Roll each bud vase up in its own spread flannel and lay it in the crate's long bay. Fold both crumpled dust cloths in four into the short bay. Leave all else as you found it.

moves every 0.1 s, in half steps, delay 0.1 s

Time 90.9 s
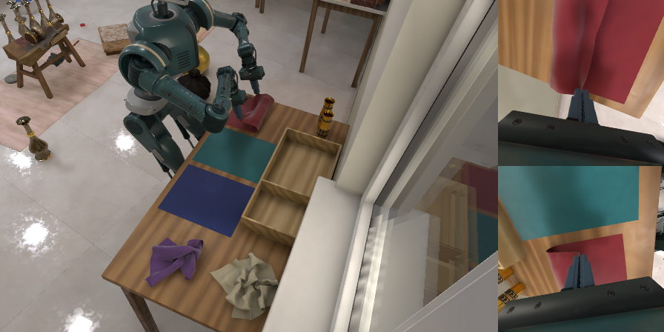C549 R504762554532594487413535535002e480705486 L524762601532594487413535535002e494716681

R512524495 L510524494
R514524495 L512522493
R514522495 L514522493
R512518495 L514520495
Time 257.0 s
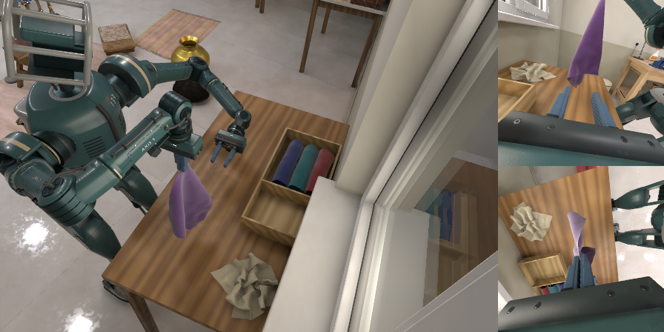C549 R463685412500600500407500537002e415649356 L485732459463517408407500537040e455706561

hold
hold
hold
hold
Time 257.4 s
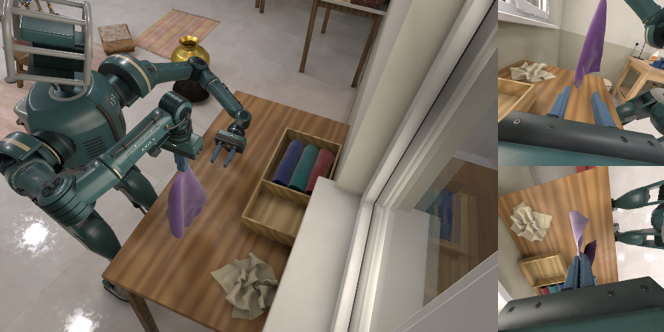C549 R463685412500600500407500537002e415649356 L485732459463517408407500537040e455706561

hold
hold
hold
hold
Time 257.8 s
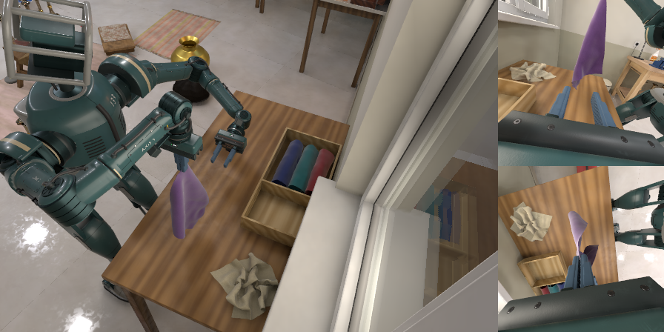C549 R463685412500600500407500537002e415649356 L485732459463517408407500537040e455706561

hold
hold
hold
hold
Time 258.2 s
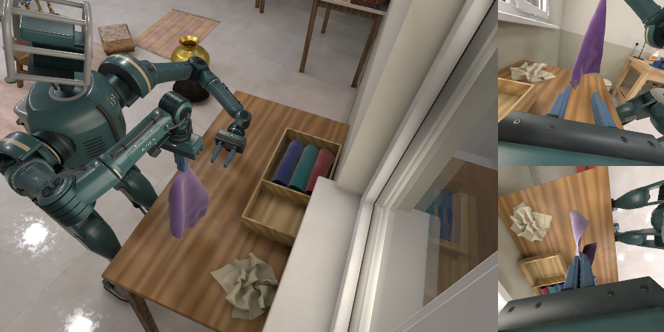C549 R463685412500600500407500537002e415649356 L485732459463517408407500537040e455706561

hold
hold
hold
hold
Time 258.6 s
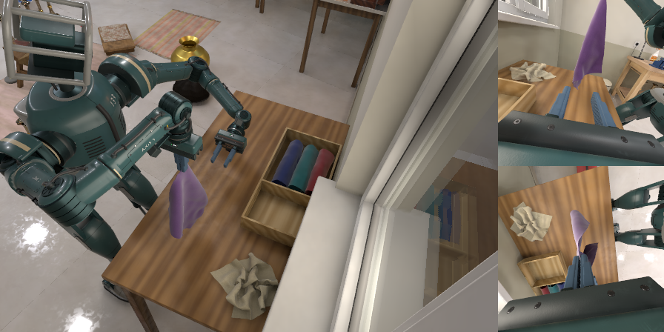C549 R463685412500600500407500537002e415649356 L485732459463517408407500537040e455706561

hold
hold
hold
hold
